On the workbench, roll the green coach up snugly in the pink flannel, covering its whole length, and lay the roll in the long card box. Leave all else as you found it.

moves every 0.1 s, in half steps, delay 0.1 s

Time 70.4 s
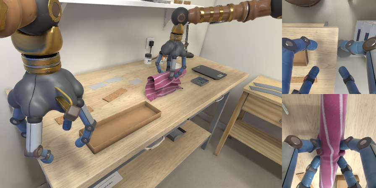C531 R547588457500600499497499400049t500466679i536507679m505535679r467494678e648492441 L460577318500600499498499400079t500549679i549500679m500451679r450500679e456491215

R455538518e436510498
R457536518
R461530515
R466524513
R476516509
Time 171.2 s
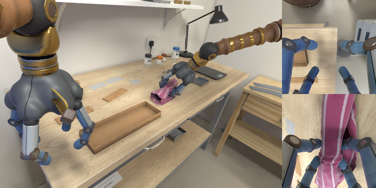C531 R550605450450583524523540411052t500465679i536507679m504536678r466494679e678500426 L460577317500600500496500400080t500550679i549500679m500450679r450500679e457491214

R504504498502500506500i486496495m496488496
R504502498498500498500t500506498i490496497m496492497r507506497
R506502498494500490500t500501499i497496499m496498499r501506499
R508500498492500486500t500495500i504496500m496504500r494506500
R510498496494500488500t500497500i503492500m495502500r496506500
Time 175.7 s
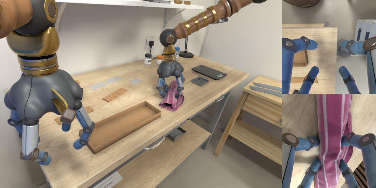C531 R554607441523597493547482413064t500459679i543501679m500543679r458500679e625480447 L460577317500600500496500400080t500550679i549500679m500450679r450500679e457491214

R502500504t500506500i494499500m500495500r506500500
R504500504t500507499i493499499m500494499r507500499
R504500504t500503499i492498499m499493499r507501499
Ri497497499m499498499r508501499
R502500502t500506498i493497498m498495498r506501498
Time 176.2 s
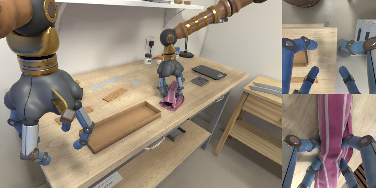C531 R555607442523597493547483413059t500462680i541503680m502541680r462499680e625480447 L460577317500600500496500400080t500550679i549500679m500450679r450500679e457491214

Rt500509497i489497496m498490497r510501496e490496500
Rt500512496i484497494m498485495r514501494
Rr514502494
hold
Rt500510496
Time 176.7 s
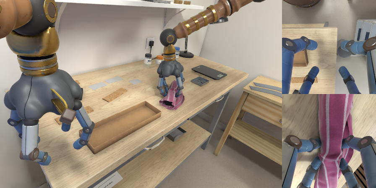C531 R555607442523597493547483413054t500465679i539505679m504538679r465497679e625479447 L460577317500600500496500400080t500550679i549500679m500450679r450500679e457491214

hold
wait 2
R500498504500504500500
R494498508500510500500
R489500516500520500500
R483500523500528500500
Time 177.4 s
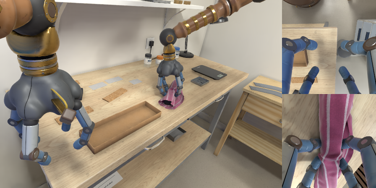C531 R554607443523597492544483412053t500465679i538506679m504538679r466496679e624480447 L460577317500600500496500400080t500550679i549500679m500450679r450500679e457491214

R477498525500532500500
R477498527500534500500
R477498529500536500500
R479500527502534502500e480508495
R481498523504530504500
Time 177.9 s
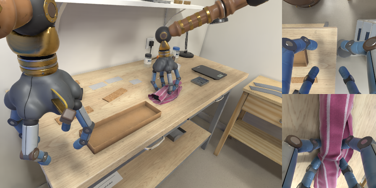C531 R547607451520597485514482403053t500465679i538506679m504537679r466496678e621484445 L460577317500600500496500400080t500550679i549500679m500450679r450500679e457491214

R485496521506526508500
R496496508512516514500
R506494498521506519500
R510494492525500523500
R512494490525500523500i486494495
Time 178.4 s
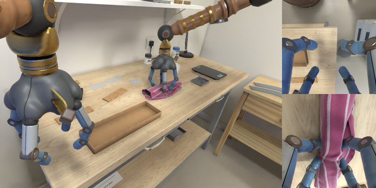C531 R544607455508599492496492400052t500465679i538506679m504537679r466495678e627483446 L460577317500600500496500400080t500550679i549500679m500450679r450500679e457491214

R512494490523500523500
R512496490523500523500
R512498490525500523500e556510492
R510498490525500523500
R510498488523500523500
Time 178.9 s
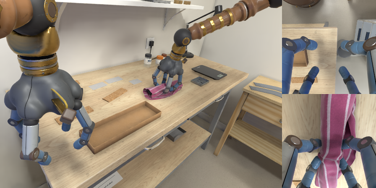C531 R546606453486598515496515401052t500465679i538506679m504537678r466495678e645483446 L460577317500600500496500400080t500550679i549500679m500450679r450500679e457491214

R510498488521500521500
R508498492517498515500
R506500494510500510500
R502500498504500506500
hold
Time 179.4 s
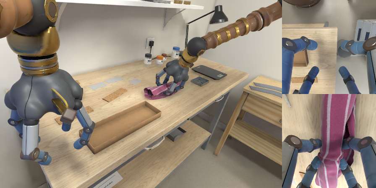C531 R547605451471590532492531405052t500466679i538506679m504537678r467495678e658491440 L460577317500600500496500400080t500550679i549500679m500450679r450500679e457491214

hold
hold
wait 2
Ri487496496r510504496
R504498498t500505497i491496497m496492497r506504497
R506498496t500498499i498496499m496499499r498504499
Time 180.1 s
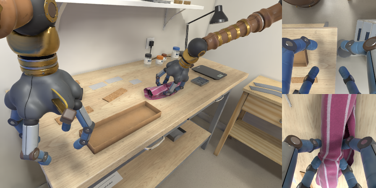C531 R547605451470590532492531405052t500466679i538507679m504537679r467495678e659491439 L460577317500600500496500400080t500550679i549500679m500450679r450500679e457491214

R506498494498500498500t500497500i500496500m496501500r495504501
R508498492494500496500t500493500i505495500m496505500r491505501
R510494492492500494500i504492500m496503500r494505501
R512492490490500490500t500493500i507493500m497507500r492504500
R512492490490500488500t500497500i504498500m499503500r495502500
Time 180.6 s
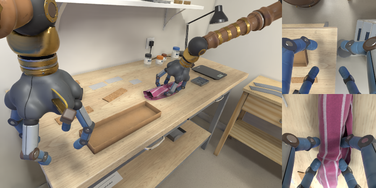C531 R548605449472592529493528404063t500458679i541501679m500541679r458500679e658489441 L460577317500600500496500400080t500550679i549500679m500450679r450500679e457491214

R512492488488500488500t500496500i504501500m501504500r495500500
R514490486488500488500t500498500r499499500
R514488488490500490500
R512490488492500492500
R510492490492500492500
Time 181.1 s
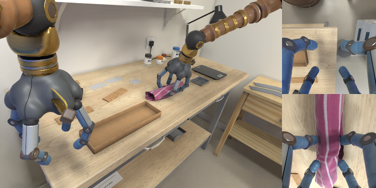C531 R552603446482597519495518402073t500453679i546500679m500546679r453500679e654482444 L460577317500600500496500400080t500550679i549500679m500450679r450500679e457491214

R510494490494500494500
R508496494
R508498496
R506498496
hold
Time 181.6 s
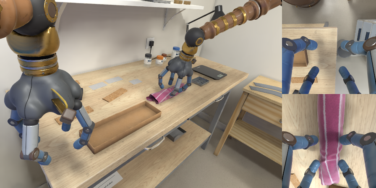C531 R554602444486598515496514401074t500453679i546500679m500546679r453500679e653480446 L460577317500600500496500400080t500550679i549500679m500450679r450500679e457491214

hold
hold
R500500500498500498500
R500504500494500494500
R500510502492500490500
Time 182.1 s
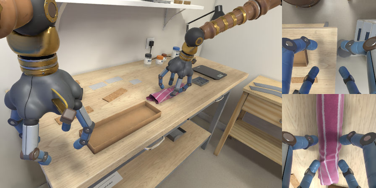C531 R554602444487598513496513401074t500453679i546500679m500546679r453500679e653480446 L460577317500600500496500400080t500550679i549500679m500450679r450500679e457491214

R498516504488500488500
R498518504486500488500
R498516502488500488500t500503500i497500500m500498500r504500500
R500512502490500490500t500505500i495500500m500495500r506500500
R500506500494500494500t500505500r506500500
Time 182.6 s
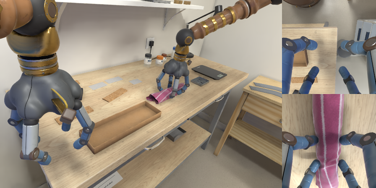C531 R553607444498600502497502400071t500455679i545500679m500545679r455500679e644479447 L460577317500600500496500400080t500550679i549500679m500450679r450500679e457491214

R500502498498500496500t500505500i495500500m500495500r506500500
Rt500505500i495500500m500495500r506500500
R500500496t500505500i495500500m500495500r506500500
R500500496t500506500i494500500m500495500r507500499
R500500496t500506500i493499500m499494500r508501499
